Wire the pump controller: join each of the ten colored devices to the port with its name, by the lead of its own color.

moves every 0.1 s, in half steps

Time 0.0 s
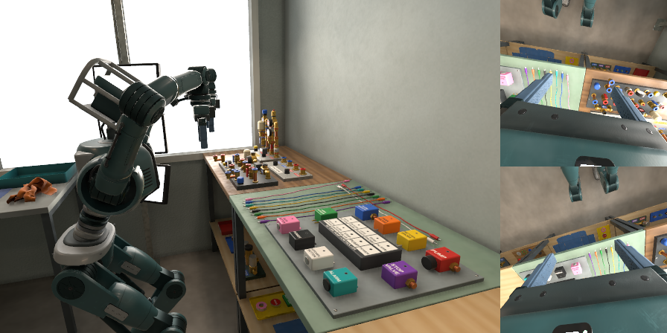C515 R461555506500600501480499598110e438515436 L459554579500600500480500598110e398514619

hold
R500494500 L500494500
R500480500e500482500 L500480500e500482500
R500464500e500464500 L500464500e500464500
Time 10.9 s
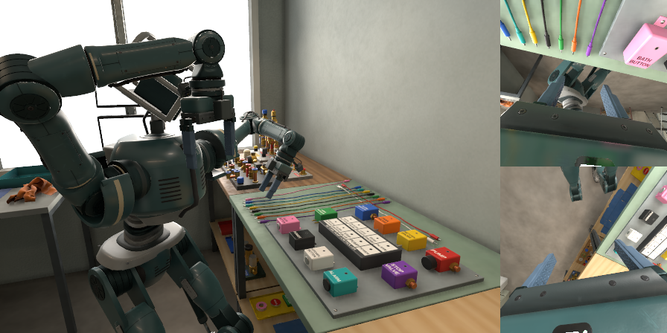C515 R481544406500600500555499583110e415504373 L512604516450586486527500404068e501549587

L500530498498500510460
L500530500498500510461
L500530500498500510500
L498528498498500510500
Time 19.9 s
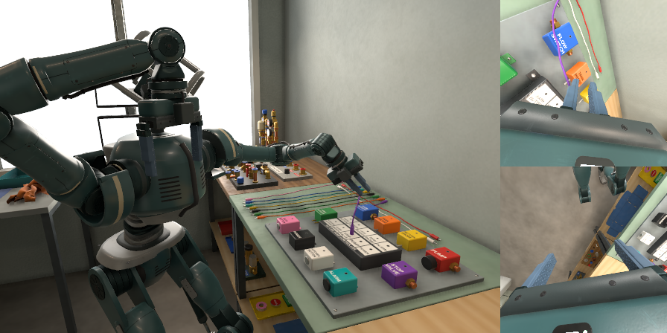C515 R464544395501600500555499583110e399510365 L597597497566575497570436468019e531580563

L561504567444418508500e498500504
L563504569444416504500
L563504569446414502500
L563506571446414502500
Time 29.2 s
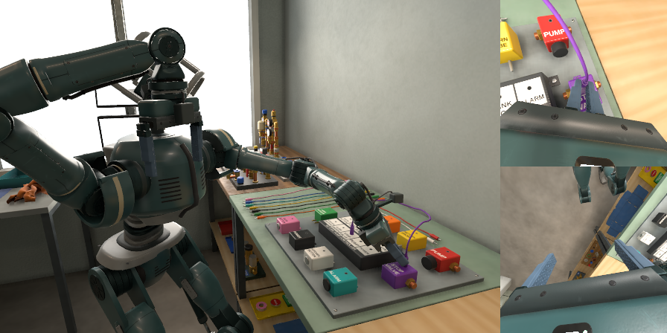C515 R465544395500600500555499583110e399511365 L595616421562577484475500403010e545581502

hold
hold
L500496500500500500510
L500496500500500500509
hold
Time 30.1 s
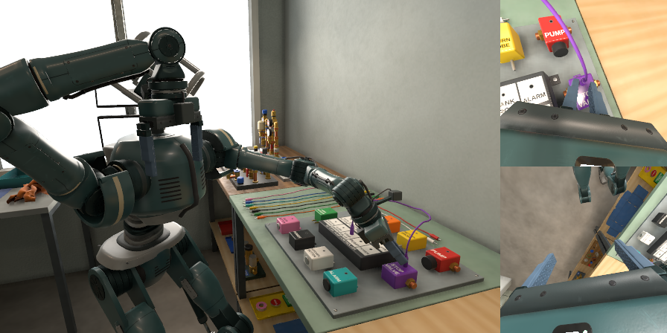C515 R465544395500600500555499583110e399511365 L594613421562577484475500403019e545580503

L466432505498498504500
L468408509497498512500
L473386513495498520500
L469386527493496526500
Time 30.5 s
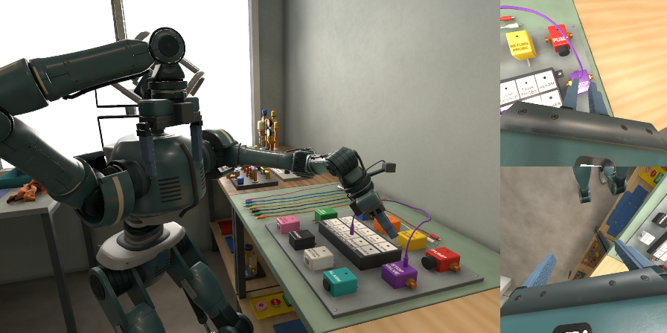C515 R464544395500600500555499583110e399511365 L587594423556581482476495403019e546571503

L456400550493494532500
L441428574492494536500e508468550
Re500498498 L426464595492494538500e508468588
Re500502498 L419494605494492540500e501466614
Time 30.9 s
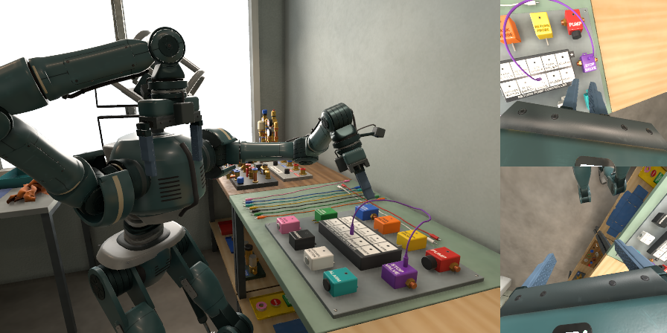C515 R464544395501600500555499583110e399510365 L574577438535591479483484403019e548563515

L417508609496490542500e491474618
L415510608496490544500e481486617
L413512608496490548500e473502611
L413512608498490550500
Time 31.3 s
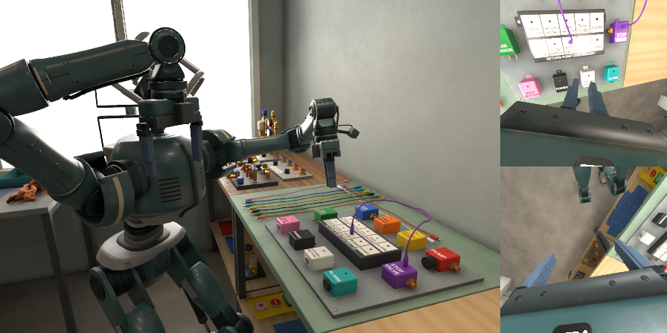C515 R464544395500600500555499583110e399511365 L555579462506597476497477403019e544560540

L413514610502490550500
L415512610504490548500
L415510610504490546500
L415512609504490544500
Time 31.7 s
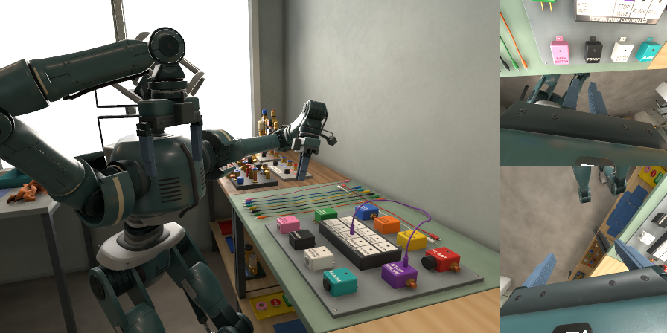C515 R464544395500600500555499583110e399511365 L536581486474594477512479403019e533563563

L415518609506492544500
L420532603508492542500
L424552597508494540500
L434574585508494536500
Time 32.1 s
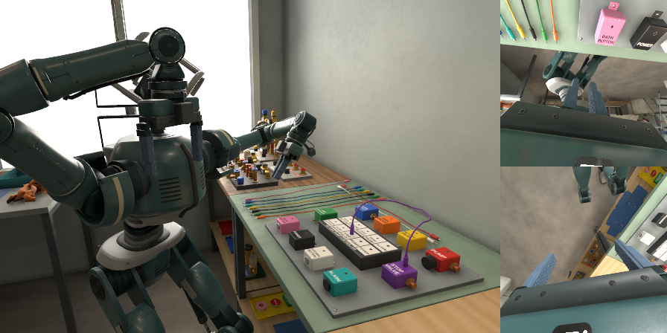C515 R464544395500600500555499583110e399511365 L518588509447582479523489403019e511560583

L447594570509494532500
L458600552507496526500
L470590537505498518500
L483572525504500510500
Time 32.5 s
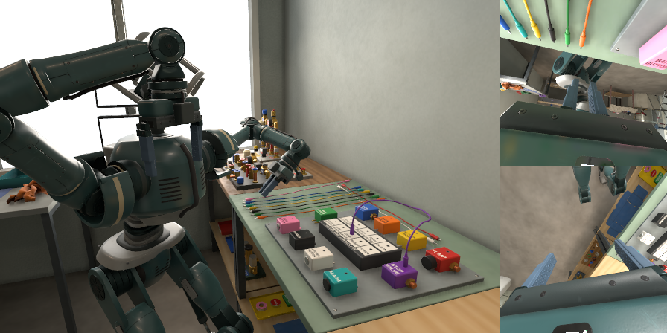C515 R464544395501600500555499583110e399511365 L509608521432571480527499404019e499555588

L493550514
L498532506
L500516502
L502506500
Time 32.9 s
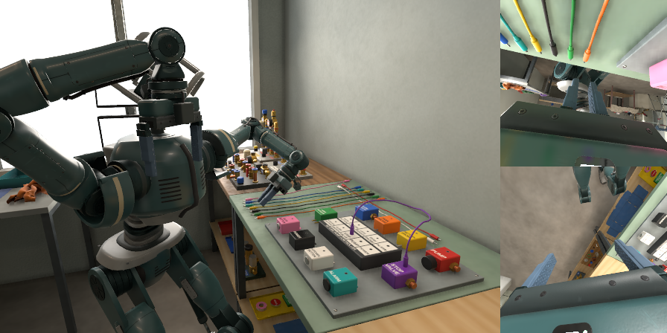C515 R464544395501600500555499583110e399511365 L507616523431570481527500404019e500555588

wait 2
L500500500
hold
L500512502
L502534506502500498500
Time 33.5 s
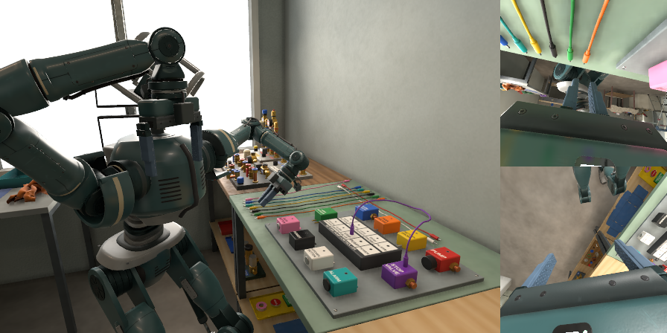C515 R464544395501600500555499583110e399511365 L508617523431570481527500404019e500555588

L502548508502500496500
L502550504
L500544502
L500532500
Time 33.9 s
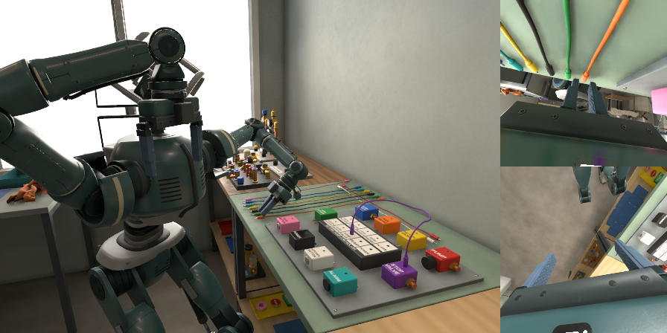C515 R464544395501600500555499583110e399511365 L508628524432571482527500404019e503556587

L500520500
L500510500
hold
hold
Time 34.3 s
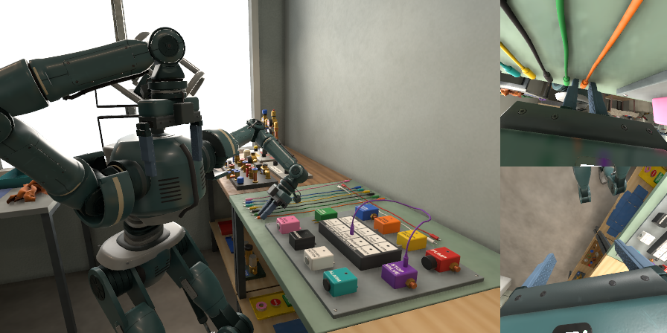C515 R464544395501600500555499583110e399511365 L508630524432571482527500404019e504557586

L500502500500500500481
hold
hold
L500502500
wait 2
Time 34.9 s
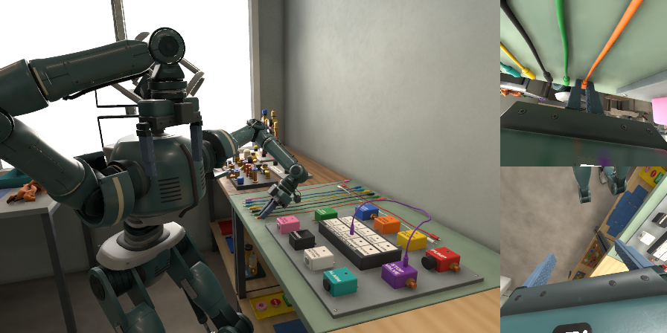C515 R464544395501600500555499583110e399511365 L508630524432571481527500404010e504557586

L504486496
L508466492500502498500
L513438487500502492500e484500509
L517414483501500486500
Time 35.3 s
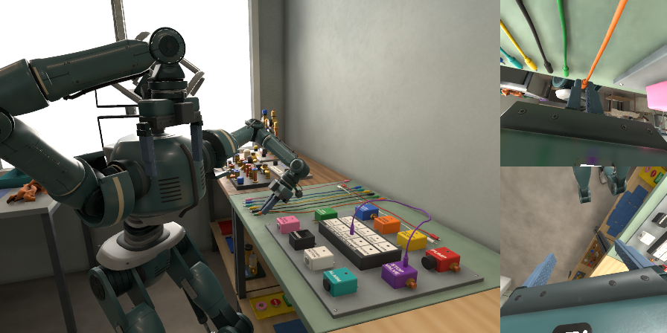C515 R465544395500600500555499583110e399511365 L510623522434573482526500403010e503557587

L525398477499500476500
L533390469499502468500
L548396456500504462500
L567410441502504458500
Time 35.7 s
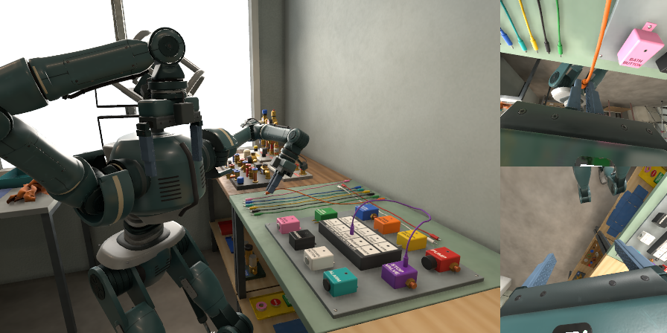C515 R464544395501600500555499583110e399510365 L517600516453587483524494403010e503557587

L585436426502504452500
L596462416502506448500
L604480410504506446500
L608488408504504444500
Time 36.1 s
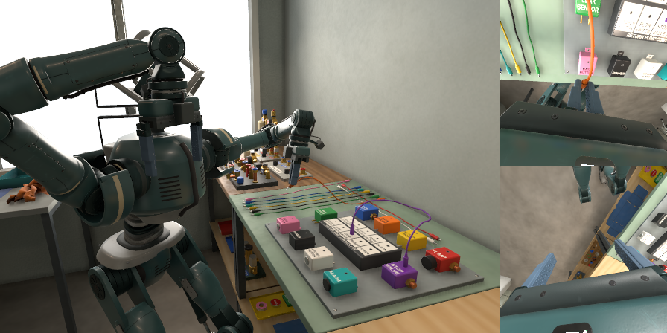C515 R464544395501600500555499583110e399510365 L538590498489599487516489402010e525563572

L608490409506506444500
L606488410508506444500
L608488409508506444500e556502404
L608490411508504446500e544494410
